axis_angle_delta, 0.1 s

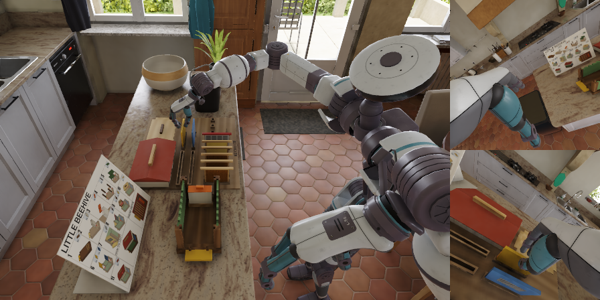R 749 -470 1086, 0 0 -100, 99 -12 0, 15, tips 22 40 153, 30 75 155, 6 76 155. L 526 543 1492, 0 0 -100, -100 0 0, 119, tips 21 14 152, 30 -130 154, 6 -130 154. Base. Camera 712 767 1986, -12 -74 -66, -99 14 2

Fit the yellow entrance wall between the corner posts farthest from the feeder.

right position: -0.1 -0.1 -2.0; rotation: 0.70 -0.71 -0.05 0.4; gripper: 0.5; thumb: 0.0 0.5 0.0; index: 0.0 -0.7 0.0; middle: 0.0 -0.5 0.0
left position: 0.0 0.0 0.0
base: 0.0 0.0 0.0
